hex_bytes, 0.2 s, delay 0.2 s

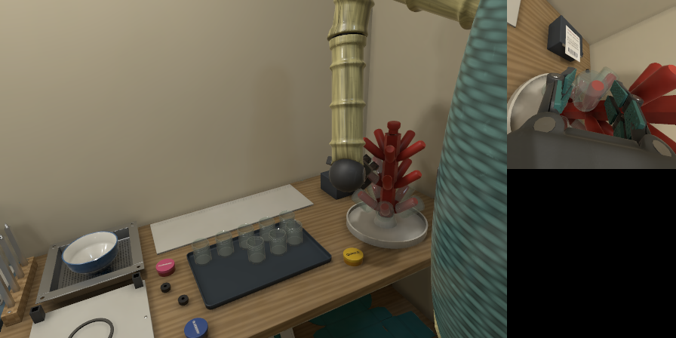R 291 466 920, 41 40 82, 70 -71 -1, 62. Camera 673, -4 42 91, 100 9 0

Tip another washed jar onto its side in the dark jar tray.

8FB75E62A89783F8B3733
